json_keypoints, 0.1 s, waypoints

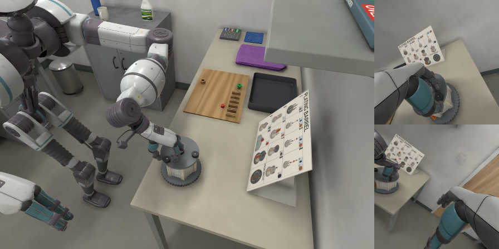R 515 -496 340, 0 0 -100, 100 0 0, 119, tips 21 -14 152, 30 130 154, 6 130 155. L 701 -159 160, 0 0 -100, -94 -33 0, 32, tips 22 -31 153, 34 -84 154, 9 -85 154. Base. Camera 915 -585 844, -20 65 -73, 96 27 -2
{"right": {"points": [515.4, -496.1, 459.5, 445.8, -496.1, 339.6, 584.8, -496.0, 339.5], "thumb": [21.3, -13.6, 151.9], "index": [30.0, 129.6, 153.6], "middle": [5.7, 130.3, 154.5]}, "left": {"points": [700.9, -159.2, 279.8, 675.9, -168.0, 159.8, 725.4, -150.5, 159.7], "thumb": [21.6, -31.5, 153.2], "index": [34.1, -83.8, 154.2], "middle": [9.3, -84.9, 154.3]}, "base": [0.0, 0.0, 0.000]}

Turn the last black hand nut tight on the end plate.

{"right": {"points": [515.3, -496.1, 459.6, 445.8, -496.1, 339.7, 584.8, -496.0, 339.6], "index": [30.0, 129.5, 153.6], "middle": [5.7, 130.2, 154.5]}, "left": {"points": [700.7, -159.8, 292.7, 675.8, -167.9, 172.7, 725.5, -150.9, 172.7], "thumb": [21.6, -31.3, 153.2], "index": [34.2, -83.9, 154.2], "middle": [9.4, -84.7, 154.3]}, "base": [1.0, 0.9, 0.000]}
